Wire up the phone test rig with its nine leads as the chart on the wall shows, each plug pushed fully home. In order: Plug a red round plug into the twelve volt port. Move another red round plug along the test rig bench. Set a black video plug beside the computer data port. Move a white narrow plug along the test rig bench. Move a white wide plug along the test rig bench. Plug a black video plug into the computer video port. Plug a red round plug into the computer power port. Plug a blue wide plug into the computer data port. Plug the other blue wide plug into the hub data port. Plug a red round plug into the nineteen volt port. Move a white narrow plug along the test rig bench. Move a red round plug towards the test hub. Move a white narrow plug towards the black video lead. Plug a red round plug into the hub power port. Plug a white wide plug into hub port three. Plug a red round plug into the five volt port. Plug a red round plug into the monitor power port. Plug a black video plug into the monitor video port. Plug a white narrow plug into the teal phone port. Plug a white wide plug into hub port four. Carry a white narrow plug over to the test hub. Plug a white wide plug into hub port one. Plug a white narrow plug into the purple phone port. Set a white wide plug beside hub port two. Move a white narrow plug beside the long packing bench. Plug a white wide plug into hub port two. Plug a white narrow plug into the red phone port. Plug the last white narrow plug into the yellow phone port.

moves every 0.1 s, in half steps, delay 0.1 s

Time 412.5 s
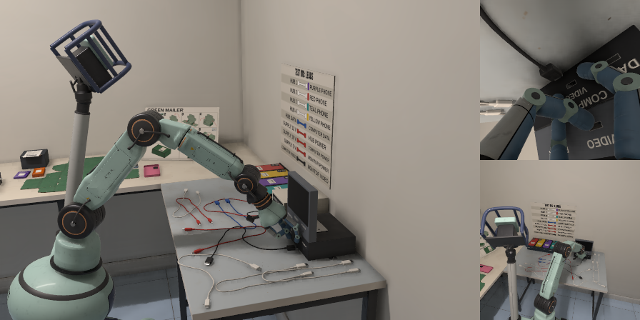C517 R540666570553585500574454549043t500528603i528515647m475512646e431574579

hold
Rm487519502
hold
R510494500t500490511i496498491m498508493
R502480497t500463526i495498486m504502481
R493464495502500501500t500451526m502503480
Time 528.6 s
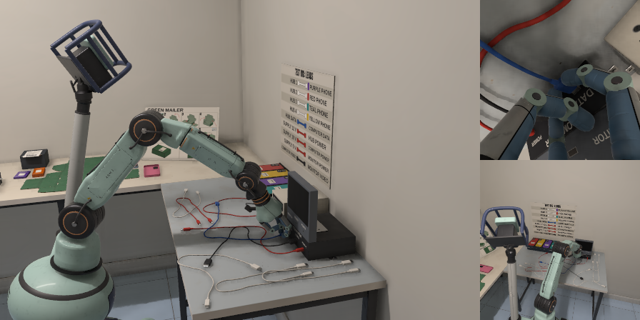C517 R536669584545588513583453530021t500528602i515502638m488500637e431574581

hold
hold
R506498499500500497500
R508494499501500496500
R510496500501500496500
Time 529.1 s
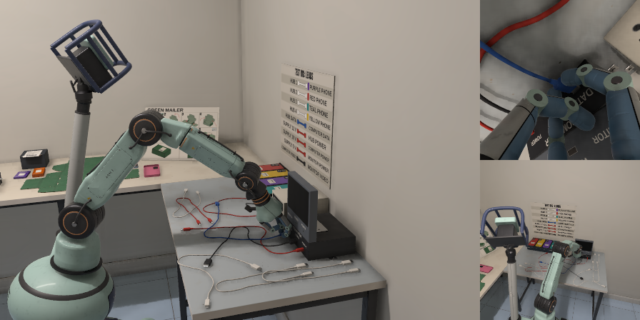C517 R537668584546588513582452530021t500529602i515501638m488499637e431574581

R510500500501500496500
R510500503502500494500
R512500501
R510500503
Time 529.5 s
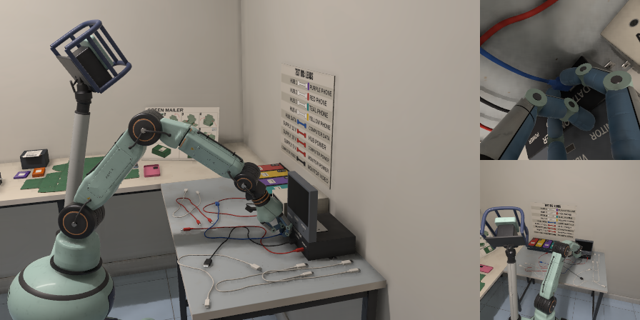C517 R538668585549586514581449530021t500529603i515501638m488498636e431574581

hold
hold
hold
R501502498
R497502498
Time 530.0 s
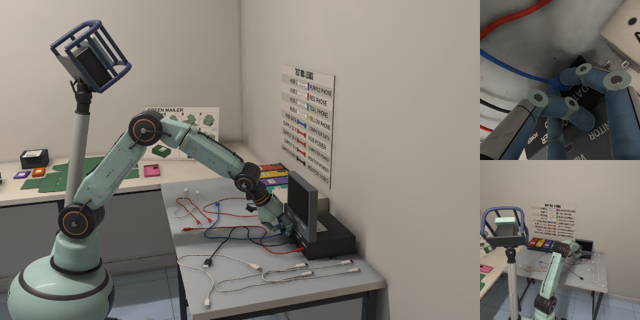C517 R538668585549586514581449530022t500529603i515500638m488497636e431574581

hold
hold
hold
Ri507505498m492506500
Ri506508500m491511504
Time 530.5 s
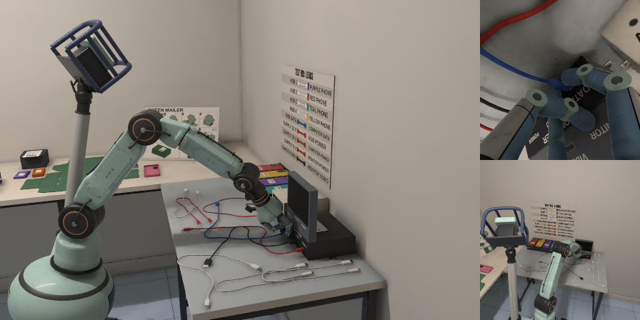C517 R537668584549586514581449530021t500529603i515502638m488499637e431573581

R500500500i506510500m490514505
Rt500499498i509510505m487512507
Ri502503505m496504505
Ri498499503m501500503
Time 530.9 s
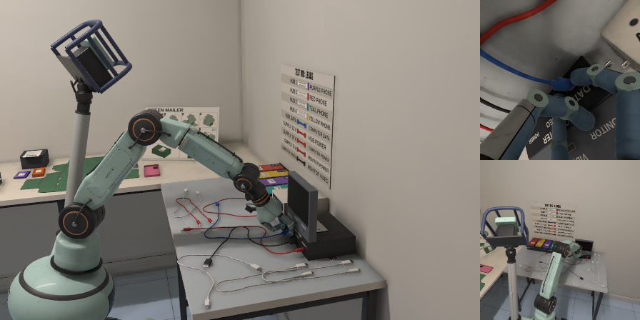C517 R537668584549586514581449530038t500528601i524513640m476512642e430573581

Ri498498503m506498502
Ri500499503m507498502
Rm505499502
Rt500500501i500500501m500501501
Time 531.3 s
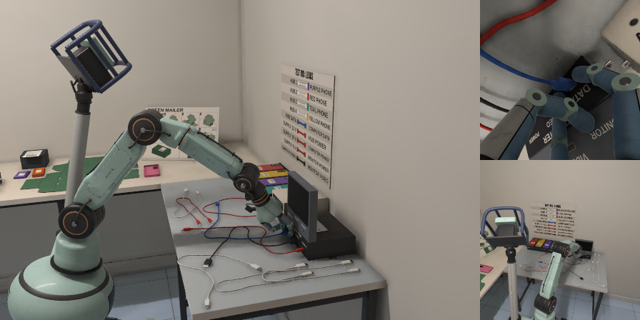C517 R537668584549586514581449530034t500528601i523512644m481510646e430573581

Rt500501502i499500501m497502500
hold
Ri499500501m497502500
R494500498502502501500m496503501
